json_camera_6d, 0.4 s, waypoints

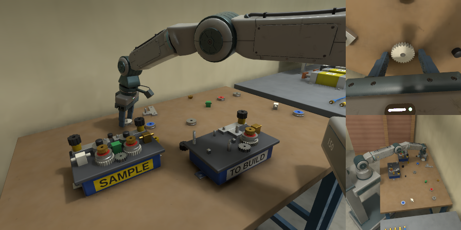R -191 20 793, -18 86 47, -25 42 -87, 60. Base. Camera 359, -5 -91 -42
{"arm": {"position": [-0.191, 0.020, 0.793], "rotation": [0.950, 0.279, -0.142, -0.253, 0.418, -0.872], "gripper": 0.060}, "base": [0.000, 0.000, 0.000]}

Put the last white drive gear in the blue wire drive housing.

{"arm": {"position": [-0.191, 0.020, 0.794], "rotation": [0.948, 0.285, -0.140, -0.254, 0.413, -0.875], "gripper": 0.020}, "base": [0.000, 0.000, 0.000]}
